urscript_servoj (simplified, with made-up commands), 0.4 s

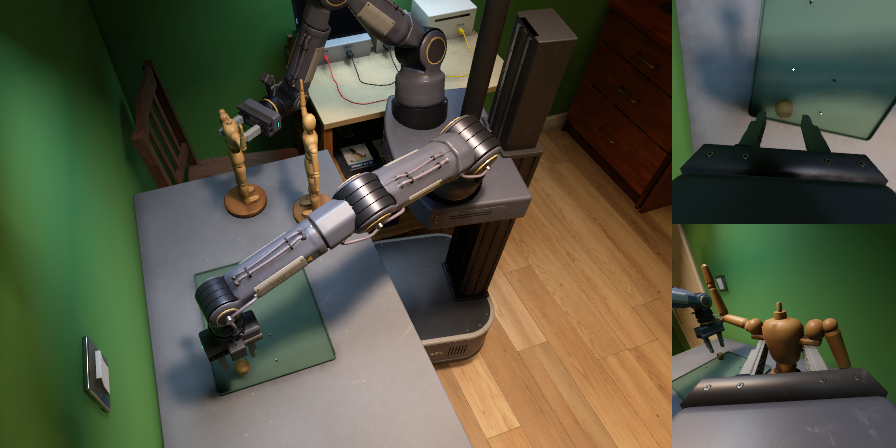R joints -27 56 -29 111 -34 -76 15, 586 2 247, 74 67 2, 67 -74 -1, 47. L joints 29 68 6 29 -24 75 -94, 614 506 77, 0 0 -100, -95 -32 0, 50. Torso joints 583. Base. Camera 482 1011 1088, -10 -63 -77, -99 16 -1
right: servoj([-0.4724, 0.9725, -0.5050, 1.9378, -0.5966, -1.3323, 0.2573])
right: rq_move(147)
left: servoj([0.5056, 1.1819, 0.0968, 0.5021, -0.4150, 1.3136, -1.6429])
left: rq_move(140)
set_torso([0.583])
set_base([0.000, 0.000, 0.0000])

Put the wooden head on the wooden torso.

right: servoj([-0.4724, 0.9739, -0.5049, 1.9378, -0.5975, -1.3293, 0.2582])
right: rq_move(170)
left: servoj([0.5052, 1.1823, 0.0954, 0.5116, -0.4162, 1.3032, -1.6384])
set_base([0.000, 0.000, -0.0001])
